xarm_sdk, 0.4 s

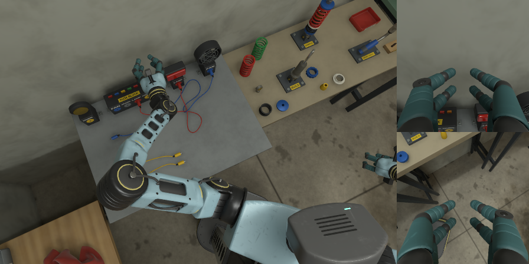R 445 -307 142, 44 12 -89, 26 -96 0, 25, tips 19 -21 131, 19 21 131, -19 21 131, -19 -21 131. L 417 624 320, 72 66 -21, 68 -73 2, 24, tips 19 20 131, 19 -20 131, -19 -20 131, -19 20 131. Base. Camera 52 274 1127, 24 10 -97, 37 -93 0
right.set_servo_cartesian([445.2, -306.7, 142.2, -179.9, -27.0, 15.2])
right.set_gripper_position(192)
right.move_thumb(18.6, -20.6, 131.3)
right.move_index(18.6, 20.8, 131.3)
right.move_middle(-18.6, 21.0, 131.1)
right.move_ring(-18.6, -20.9, 131.1)
left.set_servo_cartesian([417.4, 623.6, 320.3, 174.7, -78.1, 48.2])
left.set_gripper_position(185)
left.move_thumb(18.6, 20.2, 131.1)
left.move_index(18.6, -20.3, 131.3)
left.move_middle(-18.6, -20.3, 131.3)
left.move_ring(-18.6, 20.3, 131.2)
base.move(0.0, 0.0, 0.0)

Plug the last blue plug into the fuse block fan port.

right.set_gripper_position(194)
right.move_thumb(18.6, -19.9, 131.1)
right.move_index(18.6, 21.0, 131.3)
right.move_middle(-18.6, 21.8, 130.9)
right.move_ring(-18.6, -20.8, 131.2)
left.set_servo_cartesian([366.3, 691.7, 268.8, 177.8, -74.9, 70.7])
left.set_gripper_position(188)
left.move_thumb(18.6, 20.4, 131.1)
left.move_index(18.6, -20.6, 131.3)
left.move_middle(-18.6, -20.6, 131.3)
left.move_ring(-18.6, 20.6, 131.3)
base.move(0.0, -0.1, 0.0)
